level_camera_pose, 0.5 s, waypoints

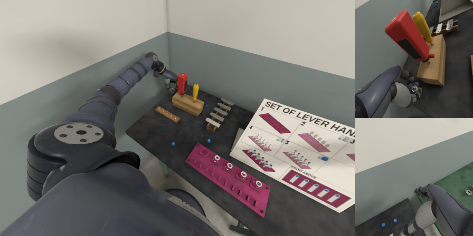R 828 331 37, -25 73 63, 97 17 18, 96, tips 15 -12 123, 21 106 124, 4 106 125, -13 107 122, -28 104 102. L -33 502 633, 0 100 0, -99 0 -14, 15, tips 15 -31 124, 24 -61 126, 6 -62 126, -10 -40 59, -21 -40 53. Base. Head 35 52. Camera 1459, 0 79 61, 100 0 0
R707583259475573563597517518096t500500500i500500500m500500500r500500500l500500500 L492626408500600500401500486015t500500500i500500500m500500500r500500500l500500500 B500500500 E500500

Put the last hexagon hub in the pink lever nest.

L506593408500600500400500491000t502483494i499509497m500509496r499498497l500499498
